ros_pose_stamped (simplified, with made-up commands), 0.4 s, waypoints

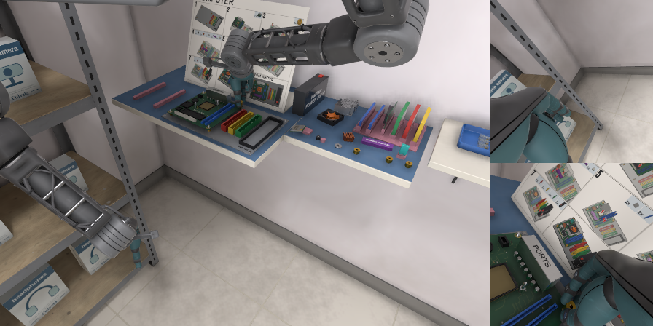R 459 -124 913, -1 0 -100, 100 1 -1, 5, tips 15 37 124, 24 55 124, 5 59 125, -10 41 63. L 74 112 632, -1 0 -100, -88 -48 1, 96, tips 15 12 123, 21 -106 124, 4 -106 125, -13 -107 122. Camera -371 -267 1364, 76 11 -64, 15 -99 0
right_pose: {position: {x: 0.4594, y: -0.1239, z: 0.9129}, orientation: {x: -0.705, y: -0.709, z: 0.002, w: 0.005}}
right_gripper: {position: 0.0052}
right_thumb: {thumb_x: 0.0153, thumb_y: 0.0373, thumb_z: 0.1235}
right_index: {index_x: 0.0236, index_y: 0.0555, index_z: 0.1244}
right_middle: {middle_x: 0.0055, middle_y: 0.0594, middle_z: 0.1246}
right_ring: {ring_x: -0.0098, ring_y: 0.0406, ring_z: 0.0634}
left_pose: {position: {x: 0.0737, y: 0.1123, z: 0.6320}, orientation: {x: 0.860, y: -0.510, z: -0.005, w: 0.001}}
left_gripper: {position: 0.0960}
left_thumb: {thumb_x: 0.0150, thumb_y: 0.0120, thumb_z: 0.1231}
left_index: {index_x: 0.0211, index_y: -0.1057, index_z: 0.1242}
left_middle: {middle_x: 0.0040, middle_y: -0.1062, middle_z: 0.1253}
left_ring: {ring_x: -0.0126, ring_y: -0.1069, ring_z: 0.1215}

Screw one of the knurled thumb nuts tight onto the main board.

right_pose: {position: {x: 0.4617, y: -0.1257, z: 0.9149}, orientation: {x: -0.888, y: -0.459, z: 0.001, w: 0.001}}
right_gripper: {position: 0.0068}
right_thumb: {thumb_x: 0.0149, thumb_y: 0.0345, thumb_z: 0.1236}
right_index: {index_x: 0.0240, index_y: 0.0575, index_z: 0.1245}
right_middle: {middle_x: 0.0056, middle_y: 0.0614, middle_z: 0.1246}
right_ring: {ring_x: -0.0098, ring_y: 0.0406, ring_z: 0.0640}
left_pose: {position: {x: 0.0748, y: 0.1112, z: 0.6319}, orientation: {x: 0.860, y: -0.510, z: -0.004, w: 0.001}}
